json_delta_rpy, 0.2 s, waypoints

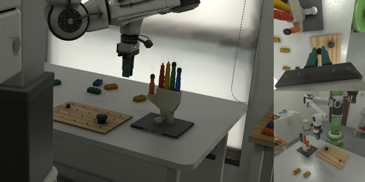R 794 -109 208, 0 0 -100, -97 26 0, 17. Base. Camera -857 -366 651, 95 12 -29, 15 -99 6

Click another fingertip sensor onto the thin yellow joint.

{"arm": {"position": {"x": 10.6, "y": -44.8, "z": 31.7}, "rotation": {"roll": -0.5, "pitch": 0.2, "yaw": 1.0}, "grip": 0.00}, "base": {"forward": 0.1, "left": 0.1, "turn_left": 0.0}}
